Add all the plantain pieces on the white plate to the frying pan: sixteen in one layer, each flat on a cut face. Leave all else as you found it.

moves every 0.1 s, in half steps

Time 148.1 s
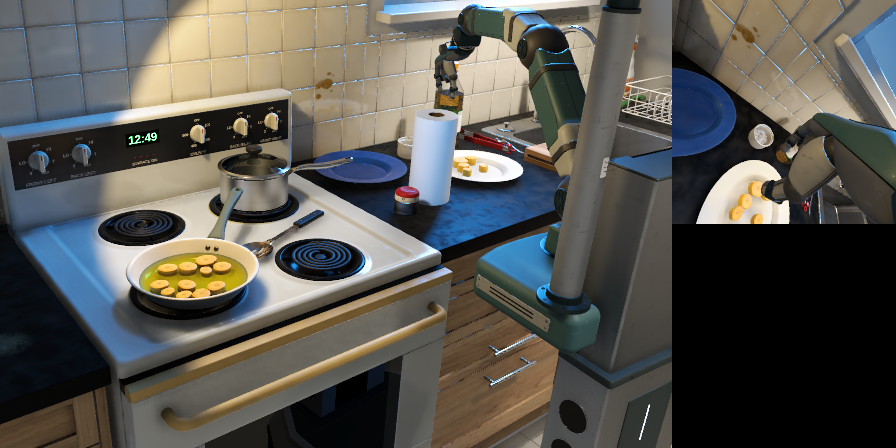C526 R583627732511599503465501593032t515514624i515579625m506543574e610573617

R559580557501508499500
R557586553501508499500
R554588550501508499500
R548582545500508500500
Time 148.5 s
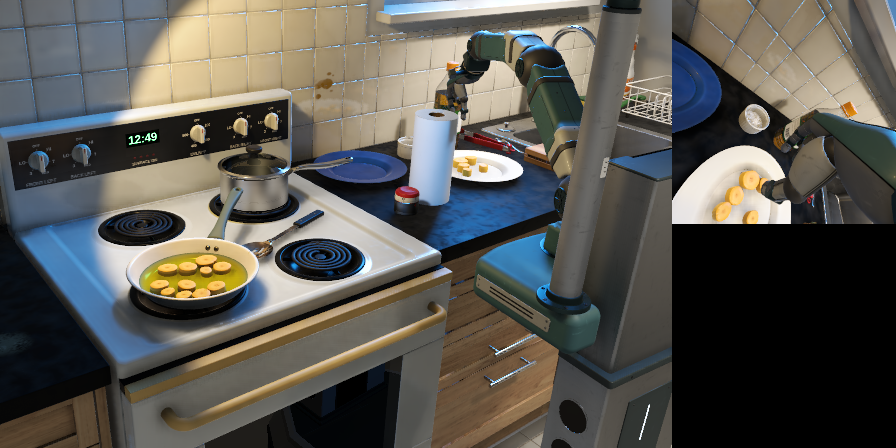C526 R595645743512599502470502595032t515514624i515579625m506543574e613585626

R544574538501508501500
R536562531503506500500
R529546524501504499500
R519530518500502500500
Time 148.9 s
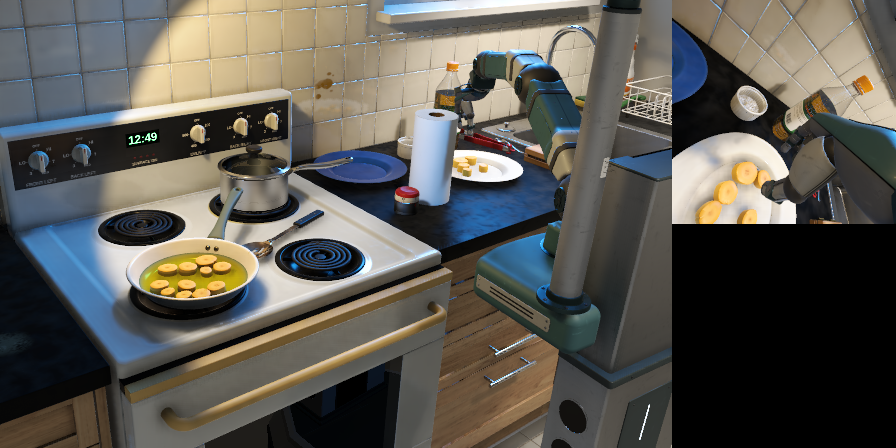C526 R602657749512599502474501597032t515514624i515579625m506543574e615596633

R510518512500502500500
R506508505
hold
hold
